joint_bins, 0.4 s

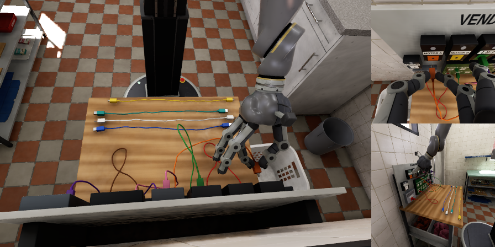R joints -14 43 5 110 61 -25 62, 732 136 1078, 67 -7 -74, -13 -99 -3, 10, tips 0 -18 176, 30 94 177, 0 15 178, -30 94 177. Torso joints 965. Camera 862 -120 1565, -45 17 -88, 16 98 11

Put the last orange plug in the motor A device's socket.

129 131 127 123 128 129 127 0 128 128 128 128 129 128 128 128 128 128 129 128 128
